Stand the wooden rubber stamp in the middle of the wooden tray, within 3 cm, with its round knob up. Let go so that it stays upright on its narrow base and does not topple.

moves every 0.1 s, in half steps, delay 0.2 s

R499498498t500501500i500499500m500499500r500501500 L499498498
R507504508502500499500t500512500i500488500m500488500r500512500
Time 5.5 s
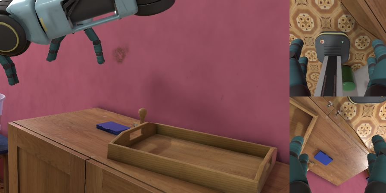C512 R454526467500600500400500495112t519434631i519566631m481566631r481434631e499485407 L386548489500600500600500505112t519566631i519434631m481434631r481566631e313508470

R522512522504498500500
R543522543507498501500t500511499i500489499m500489499r500511499
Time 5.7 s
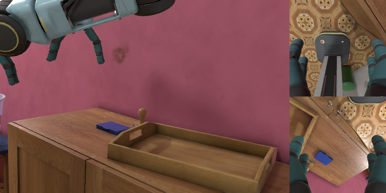C512 R454526467500600500400500495112t519435631i519565631m481565631r481435631e498485407 L386548489500600500600500505112t519566631i519434631m481434631r481566631e313508470

R562532564512496502500t500511499i500490499m500490499r500510499
R576540577515494500500t500512500i500489500m500489500r500511500
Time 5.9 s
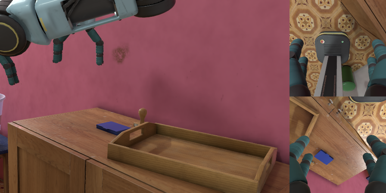C512 R456527470500600501400500495094t519445631i519555632m481555632r481445632e499486407 L386548489500600500600500505112t519566631i519434631m481434631r481566631e313508470

R584544585517492500500t500513500i500488500m500488500r500512500
R587548588522492500500t500506500i500488500m500488500r500512500 L497500497
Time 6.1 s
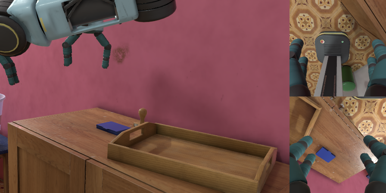C512 R461530475498600504400499494082t519452631i519550631m481550631r481450631e499488408 L386548489500600500600500505112t519566631i519434631m481434631r481566631e313508470

R585550589523492499500t500505500i500495500m500495500r500505500
R585550589524492501500t500504500i500495500m500495500r500505500
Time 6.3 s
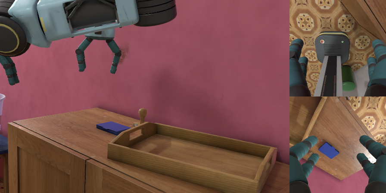C512 R468534483497600508400498491067t519460631i519543631m481543631r481457631e500491409 L386548489500600500600500505112t519566631i519434631m481434631r481566631e313508470

R585552589524492501500t500505500i500493500m500493500r500507500
R583554590524492501500t500516497i500475495m500475495r500525495
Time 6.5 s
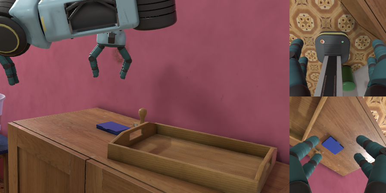C512 R476539491496599514401498489061t519462631i519539631m481539631r481461631e501493410 L386548489500600500600500505112t519566631i519434631m481434631r481566631e313508470

R581558590525492499500t500507499i500490499m500490499r500510499
R579560589525492499500t500496501i500505501m500505501r500495501
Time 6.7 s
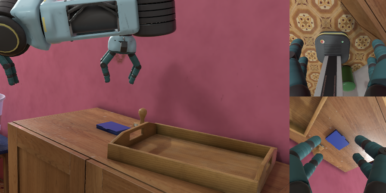C512 R483543498495598520401497486053t519465631i519534631m481534631r481466631e501497412 L386548489500600500600500505112t519566631i519434631m481434631r481566631e313508470

R577564590523494499500i500512502m500512502r500488502
R570572588522494500500
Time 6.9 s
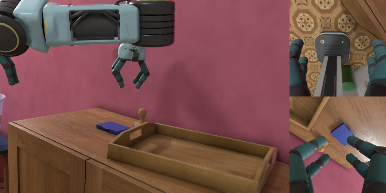C512 R490548506493596526401498483035t519473630i519524630m481524630r481476630e502502415 L386548489500600500600500505112t519566631i519434631m481434631r481566631e313508470

R562578585520494501500
R545578575517496500500i500502500m500502500r500498500
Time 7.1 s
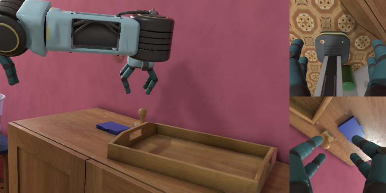C512 R496553514492594532402498481051t519466631i519533631m481533631r481467631e501509419 L386548489500600500600500505112t519566631i519434631m481434631r481566631e313508470

R527572558514498499500
R513552538
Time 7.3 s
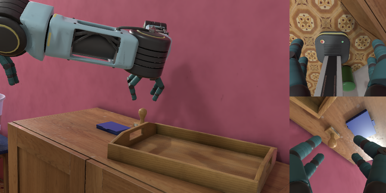C512 R502560521490593536402498479054t519465631i519535631m481535631r481465631e499518424 L386548489500600500600500505112t519566631i519434631m481434631r481566631e313508470

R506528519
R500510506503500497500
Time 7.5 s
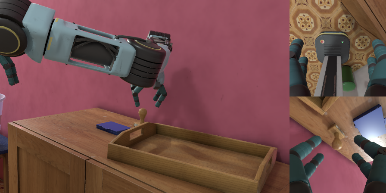C512 R504566526490591539402499478054t519465631i519535631m481535631r481465631e497523428 L386548489500600500600500505112t519566631i519434631m481434631r481566631e313508470

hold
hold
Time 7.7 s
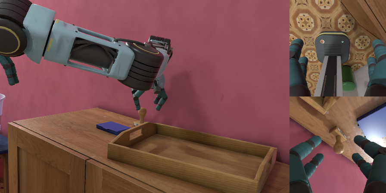C512 R504568528490591541402499478054t519465631i519535631m481535631r481465631e496525430 L386548489500600500600500505112t519566631i519434631m481434631r481566631e313508470

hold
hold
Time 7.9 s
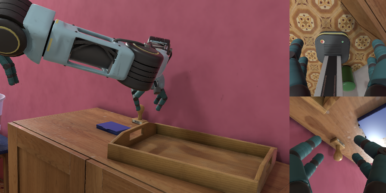C512 R504569528491591541403500478054t519465631i519535631m481535631r481465631e496526430 L386548489500600500600500505112t519566631i519434631m481434631r481566631e313508470

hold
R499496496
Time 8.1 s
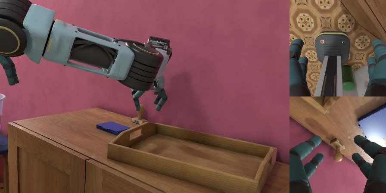C512 R504569528491591541402500478054t519465631i519535631m481535631r481465631e496526430 L386548489500600500600500505112t519566631i519434631m481434631r481566631e313508470

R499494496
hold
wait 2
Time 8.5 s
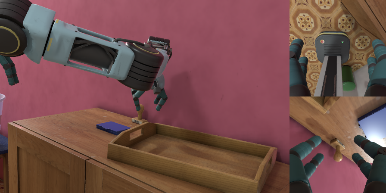C512 R504568528491591541402500478054t519465631i519535631m481535631r481465631e496525430 L386548489500600500600500505112t519566631i519434631m481434631r481566631e313508470

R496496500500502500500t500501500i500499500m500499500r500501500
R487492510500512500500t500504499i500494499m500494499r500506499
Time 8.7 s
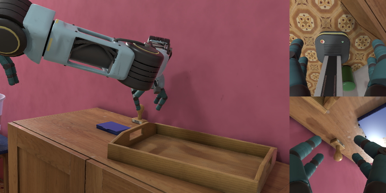C512 R504568528491591541402500478054t519465631i519535631m481535631r481465631e496525430 L386548489500600500600500505112t519566631i519434631m481434631r481566631e313508470

R476486520498526501500t500511498i500483497m500483497r500517497
R469482530498538501500t500505499i500493499m500493499r500508499
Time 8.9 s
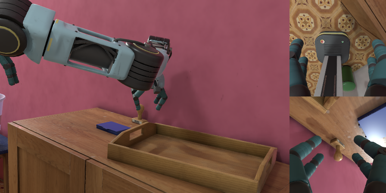C512 R504568528491591541402500479053t519465631i519535631m481535631r481465631e496525430 L386548489500600500600500505112t519566631i519434631m481434631r481566631e313508470

R468480532498544501500t500497501i500504501m500504501r500496501
R470482532498546501500
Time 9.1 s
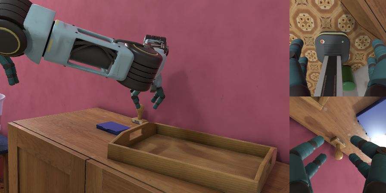C512 R502567530494591541401500486038t519472630i519526630m481526630r481474630e495526431 L386548489500600500600500505112t519566631i519434631m481434631r481566631e313508470

R470482532498546501500
R471484531498546501500t500499500
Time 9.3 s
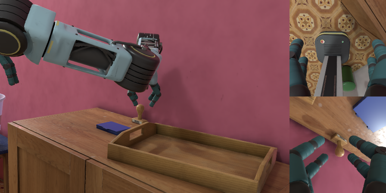C512 R500566533499591541400499500043t519469631i519529631m481529631r481472631e494527434 L386548489500600500600500505112t519566631i519434631m481434631r481566631e313508470

R472486533498546501500
R472488533498546501500
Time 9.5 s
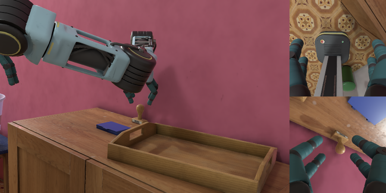C512 R498564536504592540401499513049t519467631i519532631m481532631r481468631e492528438 L386548489500600500600500505112t519566631i519434631m481434631r481566631e313508470

R473492535497546499500
R475502536497544499500
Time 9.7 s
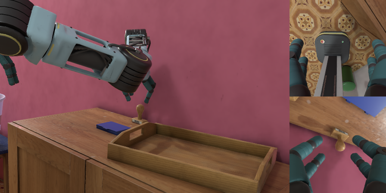C512 R496564539509592538404499526049t519467631i519533631m481533631r481467631e489529442 L386548489500600500600500505112t519566631i519434631m481434631r481566631e313508470

R478512537497540499500
R486512525500528500500
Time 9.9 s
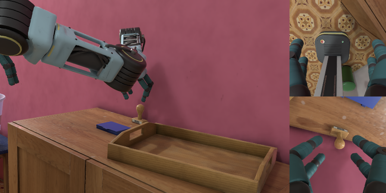C512 R494563542514592535408499539050t519467631i519533631m481533631r481467631e486529446 L386548489500600500600500505112t519566631i519434631m481434631r481566631e313508470

R492506512
R496500501502506499500
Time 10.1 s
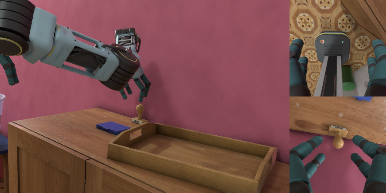C512 R492565545518593532413500549050t519467631i519533631m481533631r481467631e482529451 L386548489500600500600500505112t519566631i519434631m481434631r481566631e313508470

hold
hold
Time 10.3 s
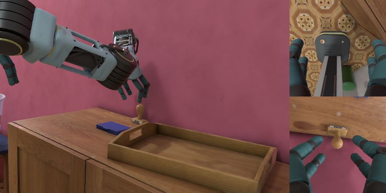C512 R492565546519593532415499553050t519467631i519533631m481533631r481467631e480529453 L386548489500600500600500505112t519566631i519434631m481434631r481566631e313508470

hold
hold
R507520506t500504500i500496500m500496500r500504500
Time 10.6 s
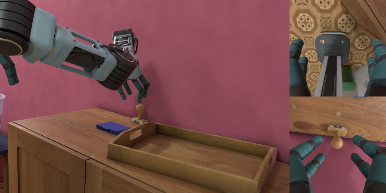C512 R492565546519593532415499553050t519467631i519533631m481533631r481467631e480529453 L386548489500600500600500505112t519566631i519434631m481434631r481566631e313508470

R514544514499500498500t500509498i500486497m500486497r500514497
R516564519t500503500i500497500m500497500r500503500
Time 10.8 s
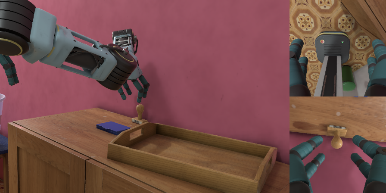C512 R492565546519593532415499553049t519467631i519533631m481533631r481467631e480529453 L386548489500600500600500505112t519566631i519434631m481434631r481566631e313508470

R517568521499500498500
R514558518
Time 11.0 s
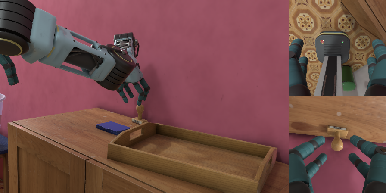C512 R493569548520593532415500553037t519473630i519526630m481526630r481474630e479530454 L386548489500600500600500505112t519566631i519434631m481434631r481566631e313508470

R509542512t500505500i500496500m500496500r500504500
R507524506t500505500
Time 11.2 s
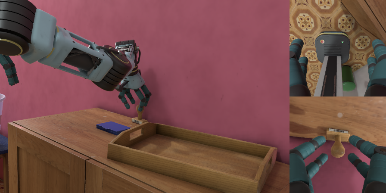C512 R495576550520593531415500553040t519471631i519528631m481528631r481472631e476531456 L386548489500600500600500505112t519566631i519434631m481434631r481566631e313508470

R501512502t500505500i500495500m500495500r500505500
R500504500t500505500i500495500m500495500r500505500
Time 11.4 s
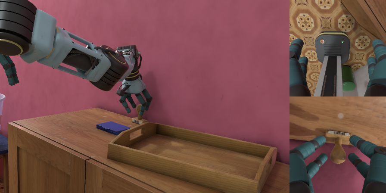C512 R495579551520593531415500553036t519474631i519526631m481526631r481474631e474531457 L386548489500600500600500505112t519566631i519434631m481434631r481566631e313508470

Rt500504499i500495499m500495499r500505499
Rt500513495i500479492m500479492r500521492
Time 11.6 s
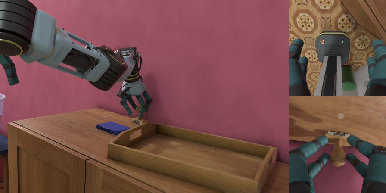C512 R496580551520593532415500553031t519477631i519523631m481524631r481477631e474531458 L386548489500600500600500505112t519566631i519434631m481434631r481566631e313508470

Rt500522490i500466482m500465482r500535482
Rt500522489i500468480m500462478r500538478
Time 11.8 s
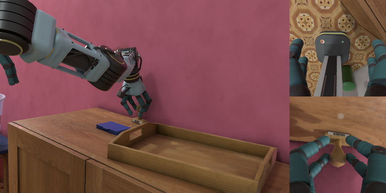C512 R496580551520593532415500553024t519480630i519520630m481522631r481478631e473531458 L386548489500600500600500505112t519566631i519434631m481434631r481566631e313508470

Rt500490505i500515507m500499501r500501501
R499488496i500518508
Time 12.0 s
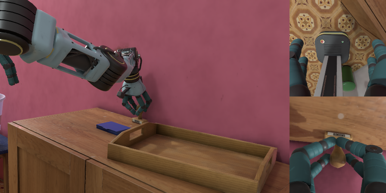C512 R496580551520593532415500553000t519492626i519502623m481520630r481480630e473531458 L386548489500600500600500505112t519566631i519434631m481434631r481566631e313508470

R500474494t500489505
R502454488t500496501
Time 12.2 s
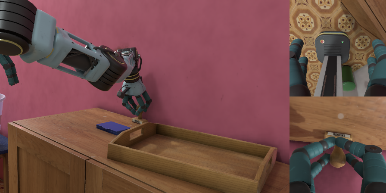C512 R496580551520593532415500553003t519488628i519507626m481521631r481479631e473531458 L386548489500600500600500505112t519566631i519434631m481434631r481566631e313508470

R506436478t500499500i500503501m500497500r500503500
R512428470m500496500r500504500
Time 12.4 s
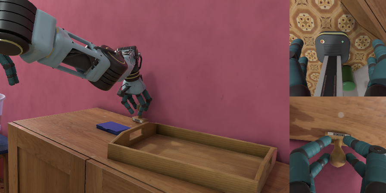C512 R496578551520593532415500553021t519481631i519518631m481522632r481478632e474531458 L386548489500600500600500505112t519566631i519434631m481434631r481566631e313508470

R515432462r500504499
R514450464m500495499r500505499
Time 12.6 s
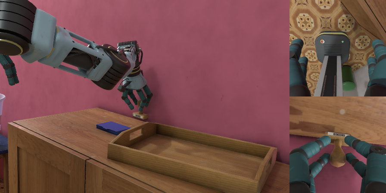C512 R497573550520593532415500553022t519481631i519519631m481522632r481478632e476530456 L386548489500600500600500505112t519566631i519434631m481434631r481566631e313508470

R507472475m500495498r500505498
Rm500494498r500505498
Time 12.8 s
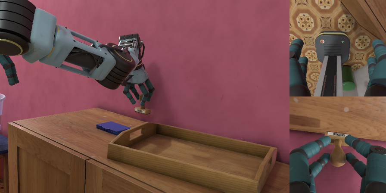C512 R498568547520593532415500553023t519481631i519519631m481522632r481478632e479529454 L386548489500600500600500505112t519566631i519434631m481434631r481566631e313508470

Rm500494498r500506498
Rm500494498
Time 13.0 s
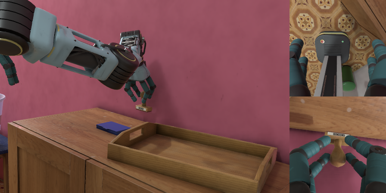C512 R499565545520593532415500553023t519481631i519519631m481522632r481478632e481529452 L386548489500600500600500505112t519566631i519434631m481434631r481566631e313508470

hold
R500494494m500494498r500507498
R508482477m500493498
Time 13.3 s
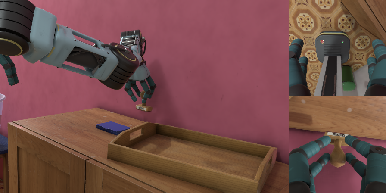C512 R499565545520593532415500553023t519481631i519519631m481521632r481479632e481529452 L386548489500600500600500505112t519566631i519434631m481434631r481566631e313508470

R518468454
R530458425r500508498
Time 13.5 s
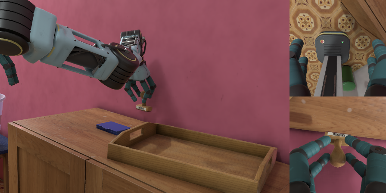C512 R499565545520593532415500553023t519481631i519519631m481521632r481479632e481529452 L386548489500600500600500505112t519566631i519434631m481434631r481566631e313508470

R543454403m500492497
R552460387r500508497
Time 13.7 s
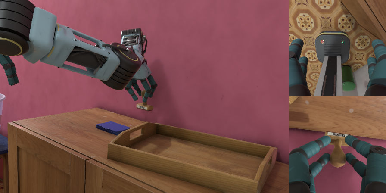C512 R500563542520593532415500553023t519481631i519519631m481521632r481479632e484528449 L386548489500600500600500505112t519566631i519434631m481434631r481566631e313508470

R555468379r500509497e571444381
R555476374e568398367
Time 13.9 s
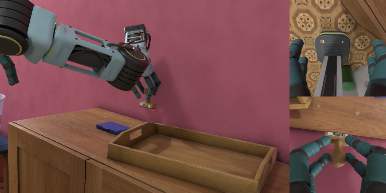C512 R503560535520592532415500553023t519481631i519519631m481521631r481479632e489528442 L386548489500600500600500505112t519566631i519434631m481434631r481566631e313508470

R551482374m500491497e551330368
R547488376498498501500m500491498e518290383
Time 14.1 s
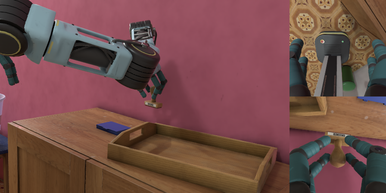C512 R508557525521592533415500553023t519481631i519519631m481521631r481479631e495524432 L386548489500600500600500505112t519566631i519434631m481434631r481566631e313508470

R547494376r500509497
R552504372m500490498r500510497
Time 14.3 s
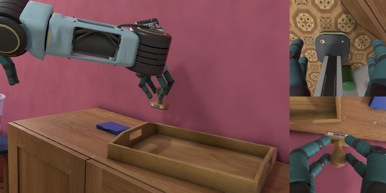C512 R513556515521592533415500553023t519481631i519519631m481521631r481479631e501512420 L386548489500600500600500505112t519566631i519434631m481434631r481566631e313508470

R558510369499502503500
R560520370
